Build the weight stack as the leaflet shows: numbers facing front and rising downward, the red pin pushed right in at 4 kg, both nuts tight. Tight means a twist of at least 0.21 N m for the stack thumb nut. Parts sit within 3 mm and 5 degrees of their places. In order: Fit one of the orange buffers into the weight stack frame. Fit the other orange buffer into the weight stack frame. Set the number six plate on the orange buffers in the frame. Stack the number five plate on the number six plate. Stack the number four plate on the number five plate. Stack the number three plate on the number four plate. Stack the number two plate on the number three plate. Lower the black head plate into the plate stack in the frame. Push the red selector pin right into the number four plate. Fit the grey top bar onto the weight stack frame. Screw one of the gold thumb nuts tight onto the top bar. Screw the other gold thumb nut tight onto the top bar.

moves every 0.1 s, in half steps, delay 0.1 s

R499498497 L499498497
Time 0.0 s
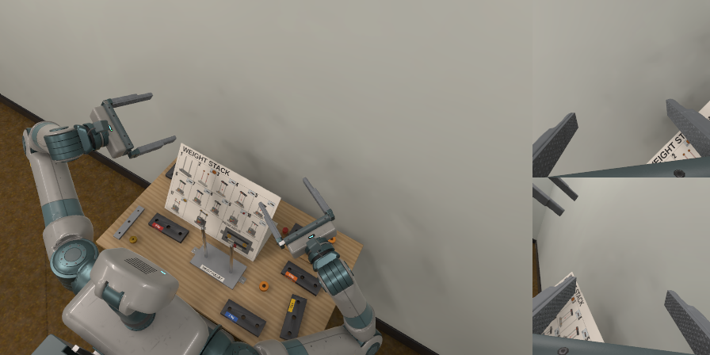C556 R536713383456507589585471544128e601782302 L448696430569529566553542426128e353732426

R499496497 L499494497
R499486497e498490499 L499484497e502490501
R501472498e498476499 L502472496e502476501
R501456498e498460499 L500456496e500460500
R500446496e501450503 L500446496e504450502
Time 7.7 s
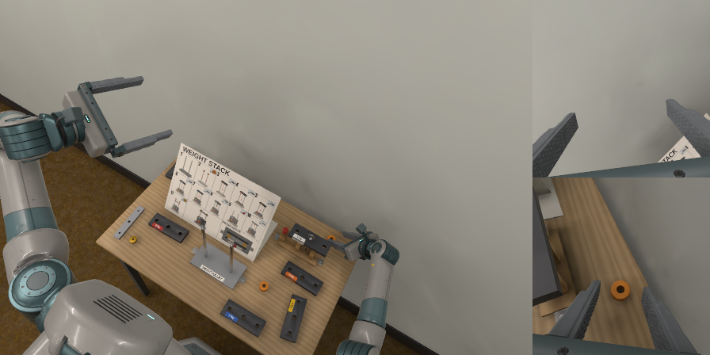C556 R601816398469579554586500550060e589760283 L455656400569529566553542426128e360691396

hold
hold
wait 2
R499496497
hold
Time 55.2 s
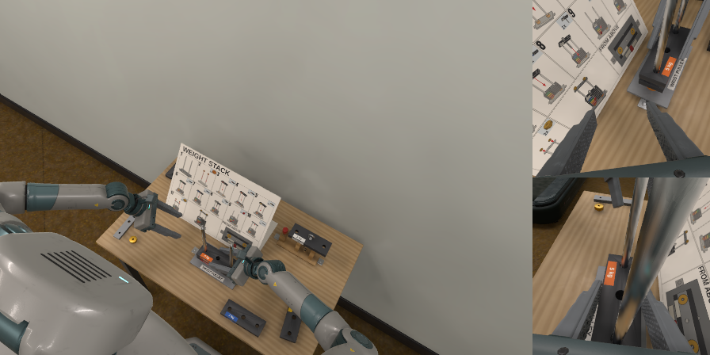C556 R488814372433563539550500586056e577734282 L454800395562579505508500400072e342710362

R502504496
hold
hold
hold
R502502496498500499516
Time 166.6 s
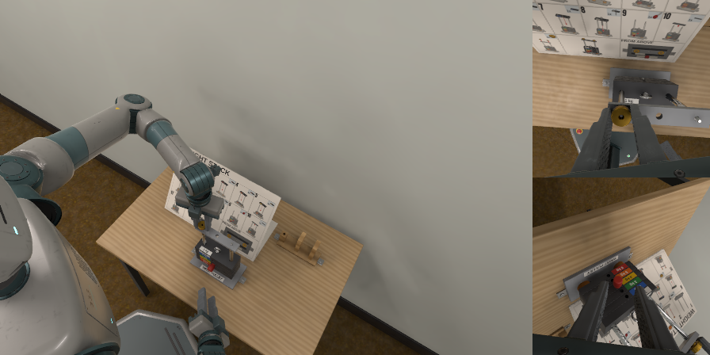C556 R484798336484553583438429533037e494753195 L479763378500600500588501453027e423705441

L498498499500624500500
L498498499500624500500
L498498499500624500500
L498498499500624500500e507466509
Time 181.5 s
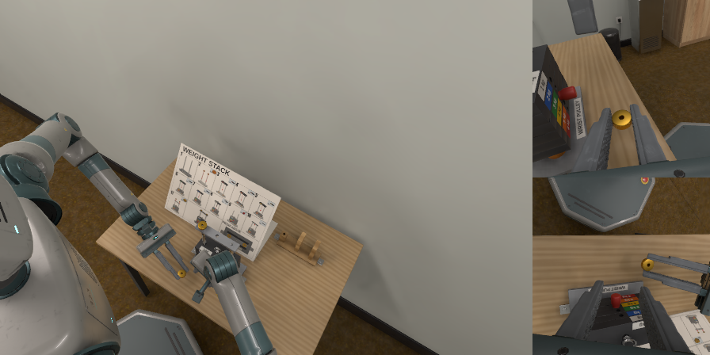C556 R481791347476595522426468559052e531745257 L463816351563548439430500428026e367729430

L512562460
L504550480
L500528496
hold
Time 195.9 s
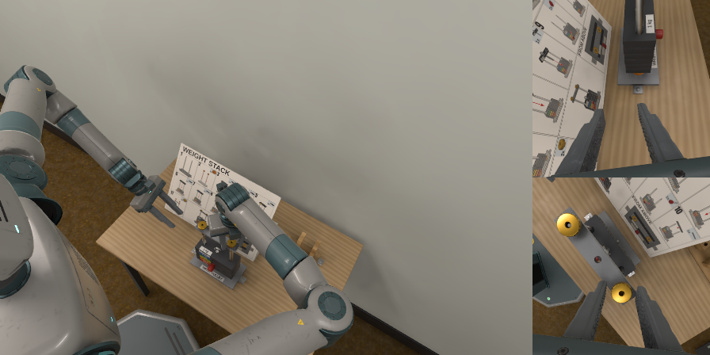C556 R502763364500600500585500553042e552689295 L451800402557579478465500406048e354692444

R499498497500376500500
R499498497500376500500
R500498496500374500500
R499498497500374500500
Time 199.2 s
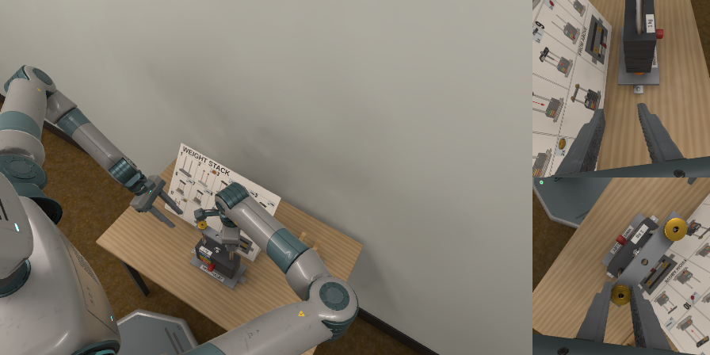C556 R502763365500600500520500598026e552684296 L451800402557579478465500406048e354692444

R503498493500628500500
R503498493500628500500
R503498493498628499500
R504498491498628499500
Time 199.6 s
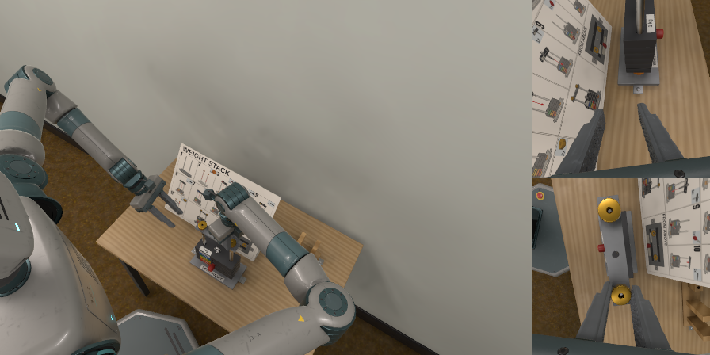C556 R502763365500600501584500554026e552689295 L451801402557579478465500406048e354692444

R502498490498628499500
R502498490497628501500
R502498490499628502500
R502498490499628502500e493526497
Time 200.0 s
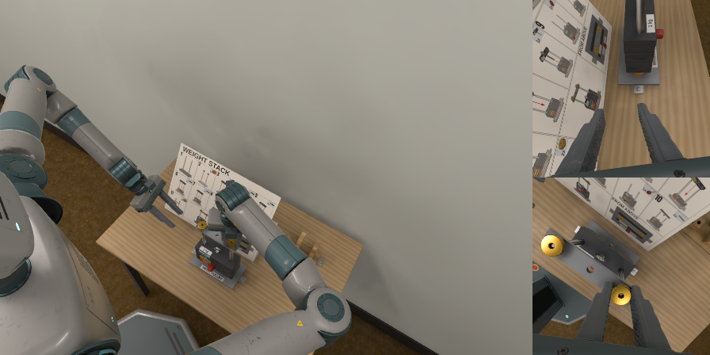C556 R502763365500600501598500478026e551695294 L451801402557579478465500406048e354692444

R499498491498628499500
R499498491497628501500
R499498491497628501500
R499498491497628501500
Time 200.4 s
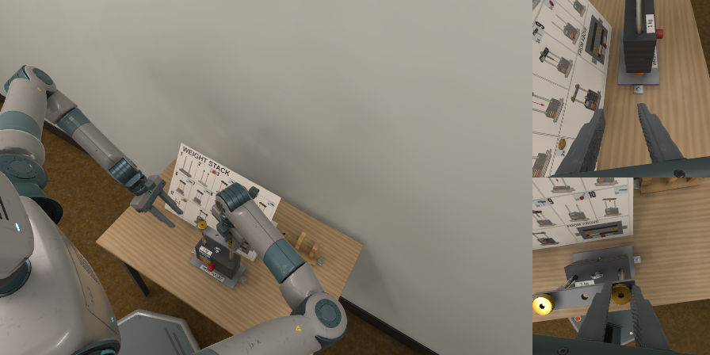C556 R502763365500600501553501415026e549700293 L451801402557579478465500406048e354692444

R499498491500628500500
R499498493500626500500
R499498493499626502500
R499496493499628502500
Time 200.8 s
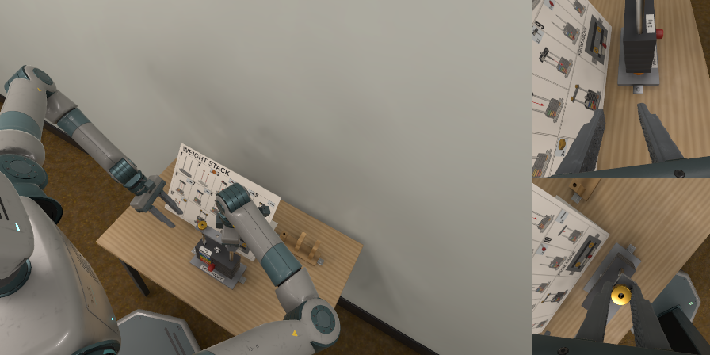C556 R502763364500600501477501403026e547707292 L451800402557579478465500406048e354692444

R499496493499622502500
R499496493500584500500
hold
R500496496500512500500
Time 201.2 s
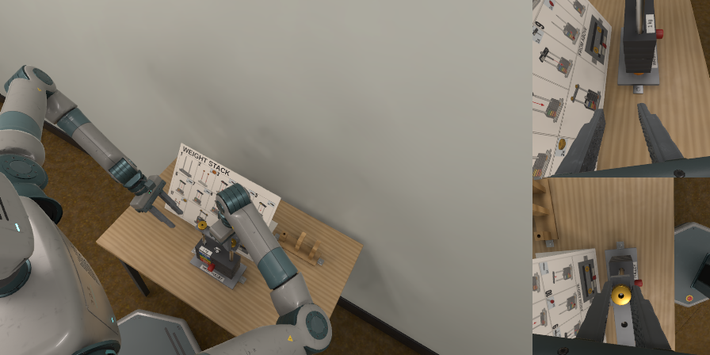C556 R502763364500600501429501430026e545712292 L451801402557579478465500406048e354692444

hold
hold
R500496496500500500515
hold
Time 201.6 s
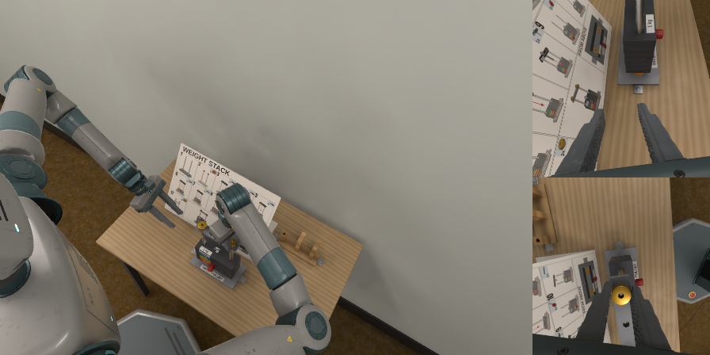C556 R502763364500600501428501431042e544712292 L451800402557579478465500406048e354692444

hold
hold
R499500497500494500500
R499500497500456500500
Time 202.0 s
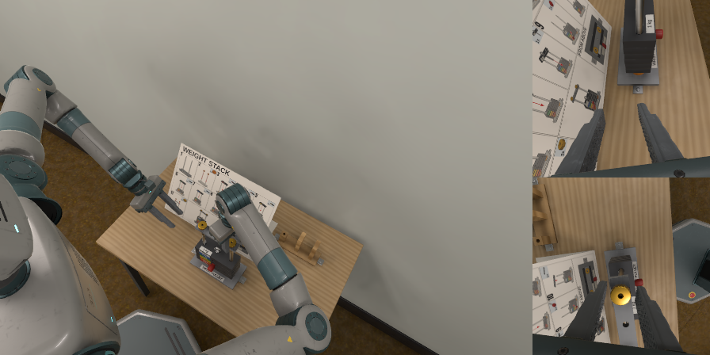C556 R502763364500600501428500430041e545712292 L451800402557579478465500406048e354692444

R499498497500416500500
R500498496500386500500
R500498496500378500500
R500498496500376500500
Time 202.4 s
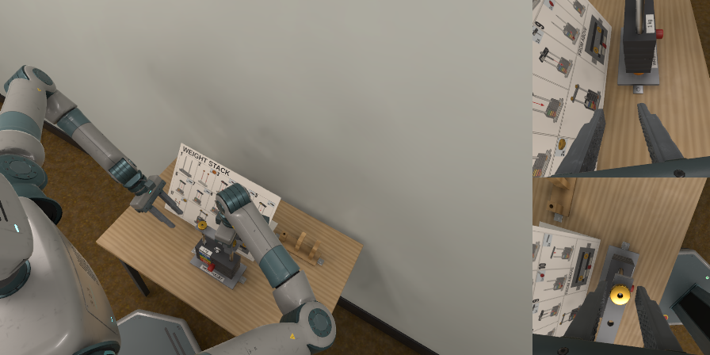C556 R502763364500600500482500402041e547706292 L451800402557579478465500406048e354692444

R499498497500376500500e514458508
R499496497500374500500
R499498497500374500500
R499498497502376501500
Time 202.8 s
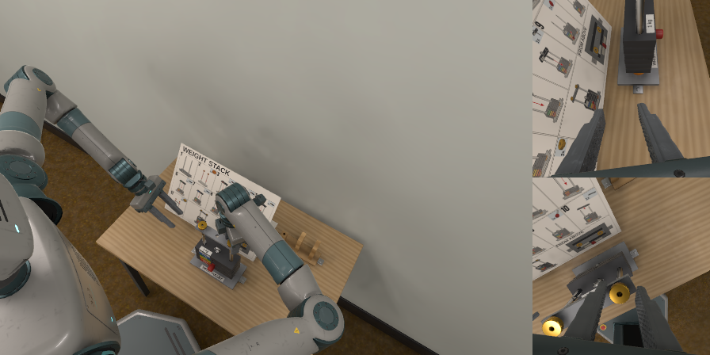C556 R502763364500600500557500418041e549699294 L451801402557579478465500406048e354692444

R501498498502376501500
R501498498500376500500
R499496497500374500500
R497498497500374500500
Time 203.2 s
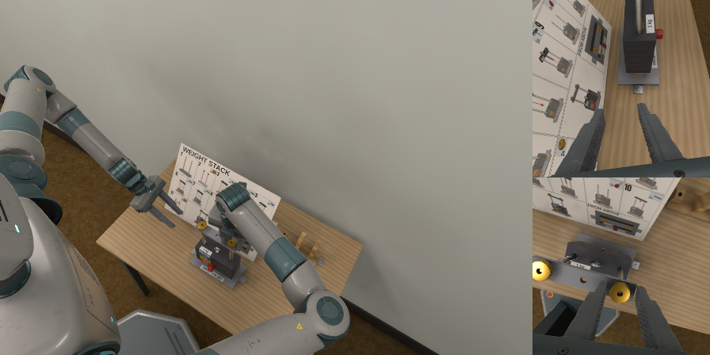C556 R502763364500600500598500481041e551694294 L451800402557579478465500406048e354692444

R499498497500376500500
R500498496500376500500
R499498497500376500500
R500498496500374500500
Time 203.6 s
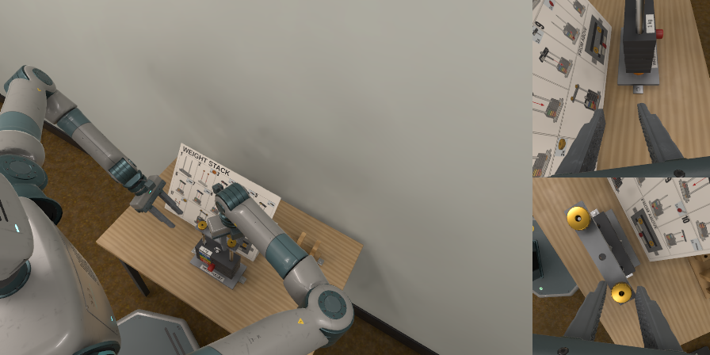C556 R502763364500600500583500556041e552689295 L451800402557579478465500406048e354692444

R499498497500376500500
R501498498500376500500
R499498497499376502500
R499498497499374502500
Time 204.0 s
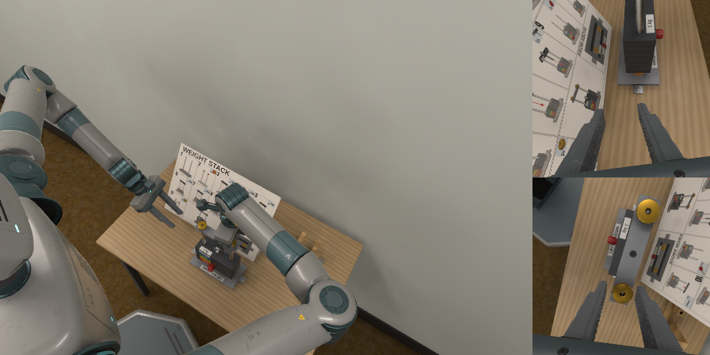C556 R502763364500600500519500598041e552684296 L451800402557579478465500406048e354692444

R500498496500374500500e501472507
R499498497500374500500
R500496496500376500500
R499498497500376500500
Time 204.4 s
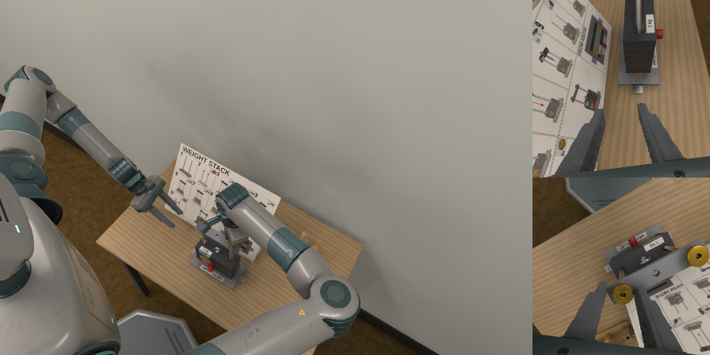C556 R502763364500600500436500577041e552679297 L451800402557579478465500406048e354692444

R501498498500376500500
R499498497500374500500
R499498497500382500500
R500498496500418500500
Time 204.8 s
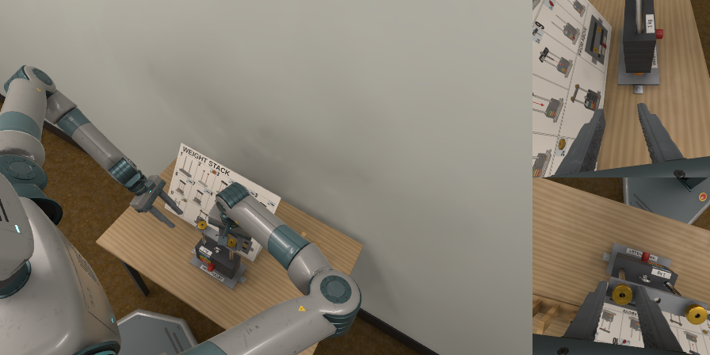C556 R502763364500600500402500519041e552676298 L451800402557579478465500406048e354692444

R499498497
hold
R499498497502498501475
hold
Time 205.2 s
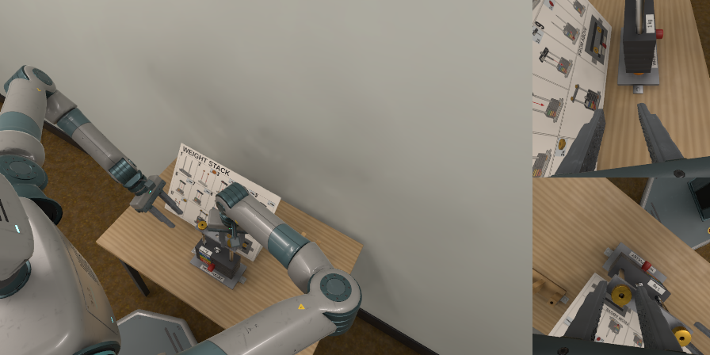C556 R502763364500600500400500502035e552676298 L451800402557579478465500406048e354692444

hold
hold
R502498496500508500500
R502498496500544500500
R502498496500586500500
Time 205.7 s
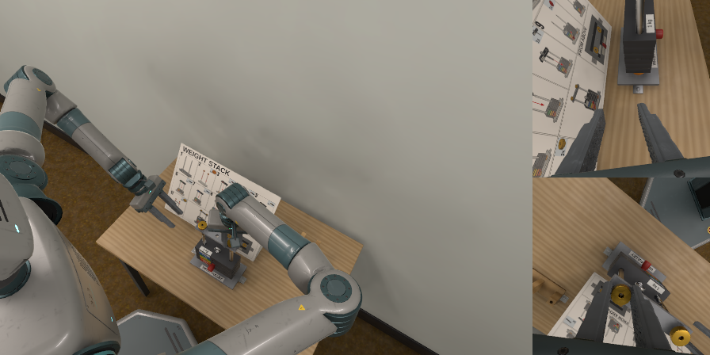C556 R502763364500600500400500505027e553676298 L451800402557579478465500406048e354692444

R502498496500614500500e497512501
R502498496500624500500
R502498496500626500500
R503498497500626500500
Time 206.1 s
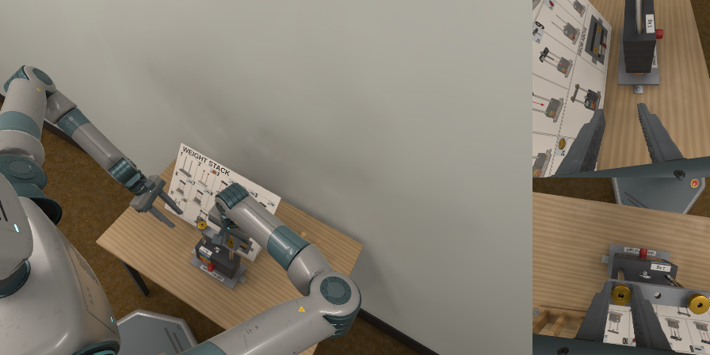C556 R502763364500600501426500567027e552679297 L451800402557579478465500406048e354692444

R504498495500626500500
R504498495500628500500
R504498495500628500500
R505498493500628500500
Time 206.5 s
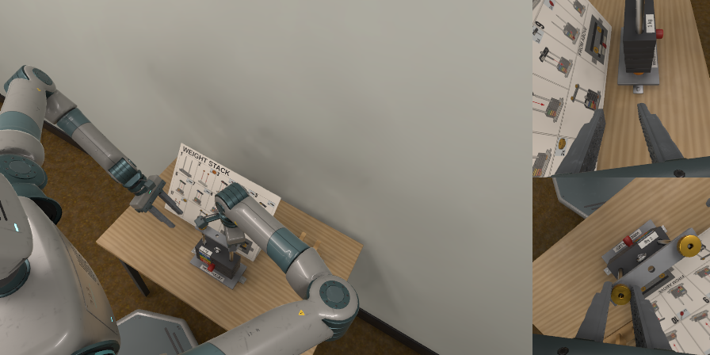C556 R502763364500600501495499600027e552683296 L451801402557579478465500406048e354692444

R505498493500626500500
R503498493498626499500e496522498
R503498493498626499500e496520500
R504498491498628499500e496520498
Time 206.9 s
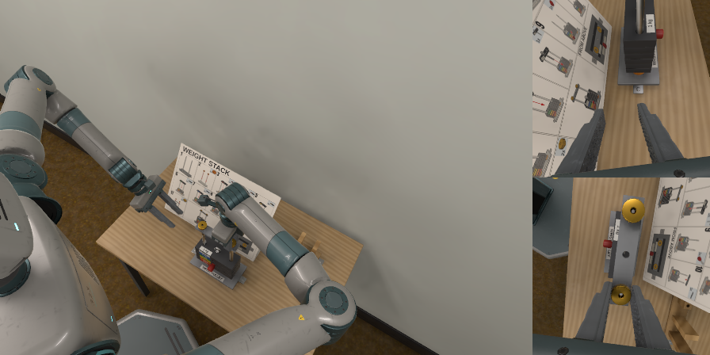C556 R502763365500600501567500575027e552687295 L451801402557579478465500406048e354692444

R504498491498628499500
R502498490497626501500
R502498490497626501500
R502498490498626499500
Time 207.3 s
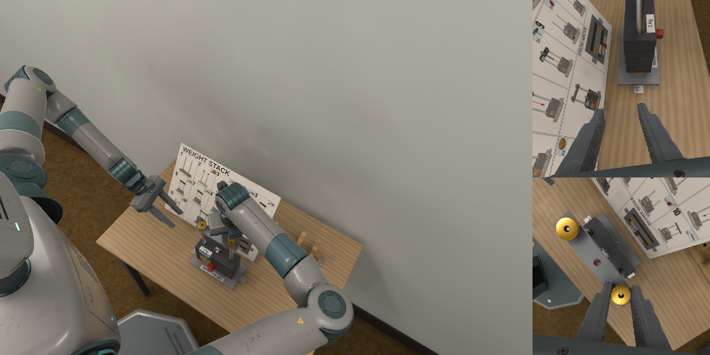C556 R502763365500600501600500505027e551692294 L451801402557579478465500406048e354692444

R501498492498628499500
R501498492498626499500
R500498494500626500500
R500498494500626500500
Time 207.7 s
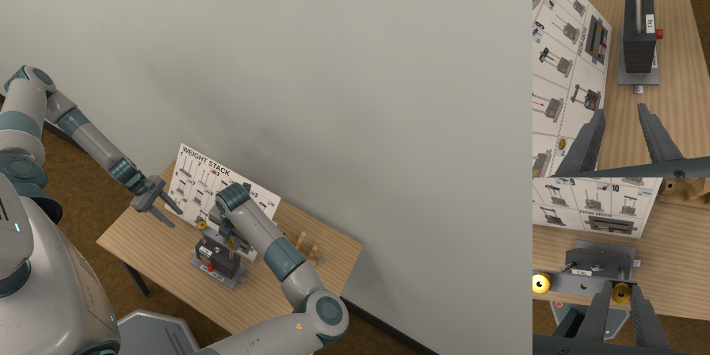C556 R502763365500600500574500433027e550698293 L451800402557579478465500406048e354692444

R500498494500626500500
R500498494499628502500
R500498494499628502500
R500498494500626500500
